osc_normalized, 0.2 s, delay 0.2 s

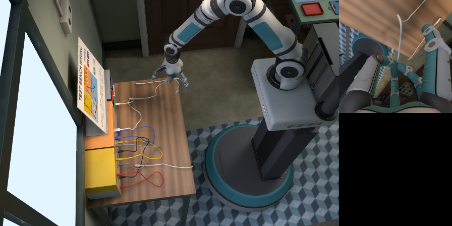R 517 -203 990, 1 -1 -100, -40 -92 0, 0, tips 0 -5 134, 89 -29 145, 6 5 136, -6 4 132, -89 -29 145. Base. Camera 628 781 2360, -5 -49 -87, -99 11 0

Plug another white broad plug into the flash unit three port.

[-0.097, 0.023, -0.206, -0.001, 0.009, -0.045, 1.00, 0.000, 0.000, 0.000, 0.000, 0.000, 0.000, 0.000, 0.000, 0.000, 0.000, 0.000, 0.000, 0.000, 0.000, 0.000, 0.000, 0.000, 0.000]
